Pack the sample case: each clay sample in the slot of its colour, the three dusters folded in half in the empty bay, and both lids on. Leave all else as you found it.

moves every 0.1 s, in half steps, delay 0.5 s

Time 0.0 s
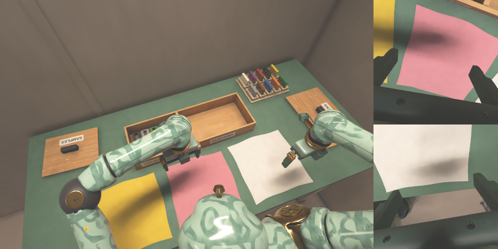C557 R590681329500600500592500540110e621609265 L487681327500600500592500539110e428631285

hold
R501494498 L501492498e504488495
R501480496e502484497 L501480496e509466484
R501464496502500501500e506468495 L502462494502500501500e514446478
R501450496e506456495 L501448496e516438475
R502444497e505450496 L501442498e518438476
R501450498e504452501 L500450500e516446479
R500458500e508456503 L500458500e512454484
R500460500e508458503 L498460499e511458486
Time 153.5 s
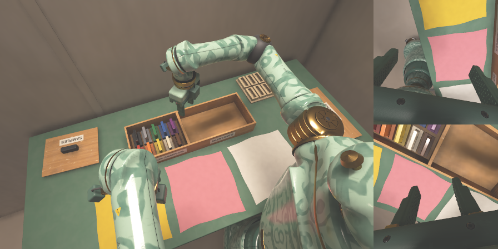C557 R492649364500600500552500586050e553616398 L472635281499600500511500599110e498584214

hold
hold
R504500495500496500500 L505502496500504500500
R504506491500490500500 L508508496500506500500
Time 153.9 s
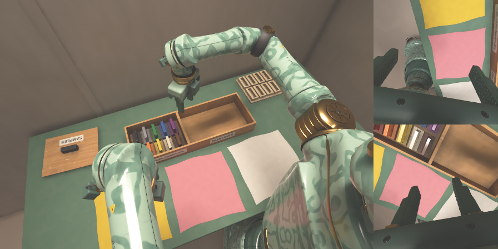C557 R492645364500600500552500586050e554609397 L472631281499600500511500599110e499579214

R506512485500486500500 L510514493500510500500
R510514480500482500500 L514518491500514500500
R514518475500476500500 L520526487501518498500
R514524471500472500503 L522530484500522500460
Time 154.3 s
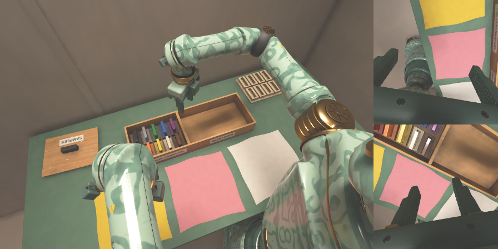C557 R492645364500600500551500586050e554609397 L472631281499600500511500599110e499580214

R517528468500470500500 L523534482500524500460
R515528466500468500500 L525536484500526500460
R518528466500466500500 L528538483500526500500
R518528466500466500500 L526538482498526499500
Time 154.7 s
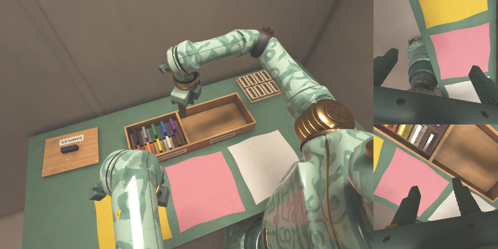C557 R493648361500600500541500591050e554610397 L474635280500600500519500598110e498581212

R516528465498466499500 L526536482498526499500
R516528465498466499500 L526536482500526500500
R516528465500468500500 L528538483501526498500
R518528466500468500500 L526538482501526498500
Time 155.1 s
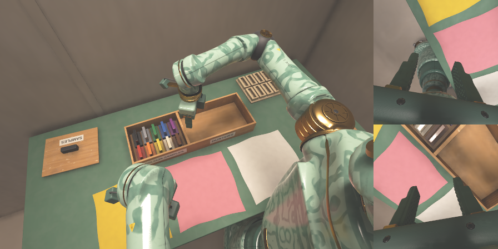C557 R496654354500600500519500598053e553612397 L479642276499600500537500593052e495585206

R516530465500466500500 L526536482500526500500
R516530465500466500500 L526536482500524500500
R518528466500466500500 L526538482498524499500
R518528466500466500500 L526538482498526499500
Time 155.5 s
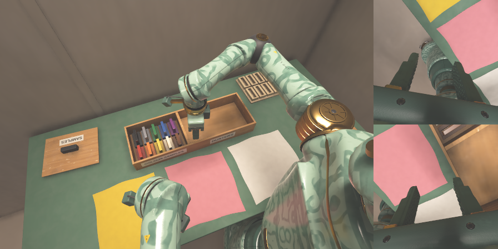C557 R500661347500600500494500600053e552615397 L484651273500600500554500584052e493591202

R516528465498468499500 L526538482500526500500
R515528466498468499500 L526536482500526500500
R516528465500466500500 L526536482500526500500
R518528466500466500500 L528538483500526500500
